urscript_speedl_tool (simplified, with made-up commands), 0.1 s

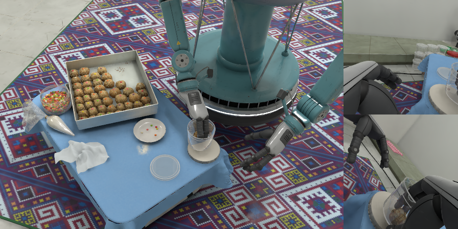R 98 811 704, 7 97 -22, 23 -23 -95, 31, tips 15 24 125, 21 69 125, 4 70 125. L 235 813 642, -73 66 18, 24 0 97, 92, tips 15 7 124, 21 -100 125, 4 -100 125. Camera 851, 1 72 70, 100 -2 0

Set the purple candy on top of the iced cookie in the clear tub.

right: speedl(in_tool([-0.021, 0.009, -0.018, 0.07, 0.00, 0.33]), a=5)
right: rq_move(213)
right: set_thumb([0.000, 0.000, 0.000])
right: set_index([0.000, 0.000, 0.000])
right: set_middle([0.000, 0.000, 0.000])
left: speedl(in_tool([0.000, 0.000, 0.000, 0.00, 0.00, 0.00]), a=5)
left: rq_move(11)
left: set_thumb([0.000, 0.000, 0.000])
left: set_index([0.000, 0.000, 0.000])
left: set_middle([0.000, 0.000, 0.000])
